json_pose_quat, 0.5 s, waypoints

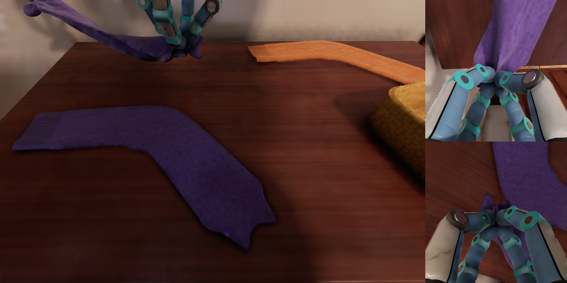R 393 36 891, 0 -1 -100, 24 97 -1, 4, tips 0 -9 122, 8 0 122, 0 8 122, -7 0 122. L 551 296 899, 1 -1 -100, -73 -68 0, 0, tips 0 6 121, 9 0 124, 0 -8 124, -4 0 123. Base. Head 0 51. Camera 153 0 988, 63 0 -78, 0 -100 0
{"right": {"position": [0.393, 0.036, 0.891], "rotation": [0.001, -0.123, -0.992, 0.004], "gripper": 0.004, "thumb": [0.000, -0.009, 0.122], "index": [0.008, 0.000, 0.122], "middle": [0.000, 0.008, 0.122], "ring": [-0.007, 0.000, 0.122]}, "left": {"position": [0.551, 0.296, 0.899], "rotation": [0.002, 0.916, -0.400, 0.004], "gripper": 0.000, "thumb": [0.000, 0.006, 0.121], "index": [0.009, 0.000, 0.124], "middle": [0.000, -0.008, 0.124], "ring": [-0.004, 0.000, 0.123]}, "base": [0.000, 0.000, 0.000], "head": [-0.001, 0.890]}

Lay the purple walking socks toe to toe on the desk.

{"right": {"position": [0.311, -0.055, 0.860], "rotation": [0.002, -0.056, -0.998, 0.004], "gripper": 0.000, "thumb": [0.000, 0.020, 0.098], "index": [-0.030, 0.000, 0.083], "middle": [0.000, -0.029, 0.084], "ring": [0.030, 0.000, 0.083]}, "left": {"position": [0.438, 0.233, 0.866], "rotation": [0.004, 0.940, -0.341, 0.003], "thumb": [0.000, -0.020, 0.099], "index": [-0.033, 0.000, 0.080], "middle": [0.000, 0.033, 0.081], "ring": [0.033, 0.000, 0.082]}}
